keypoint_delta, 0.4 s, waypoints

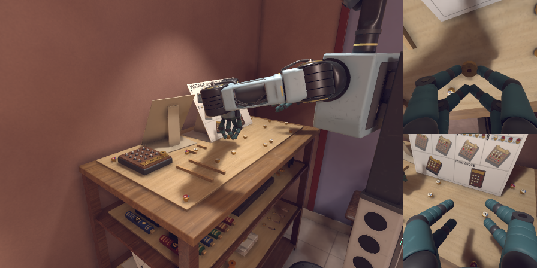R 392 269 1223, -76 61 24, 30 0 95, 48, tips 19 -32 131, 19 32 131, -19 32 131, -19 -31 131. L 135 357 1008, 4 99 -12, 82 4 57, 21, tips 18 18 131, 19 -19 131, -19 -6 131, -19 6 131. Base. Camera 418, 0 33 95, 100 0 0

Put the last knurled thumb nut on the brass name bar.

R499500499502500505500500497t500500500i500500500m500500500r500499500 L440475454462501504524498501t500490496i500517494m500514492r500486493 B500500500
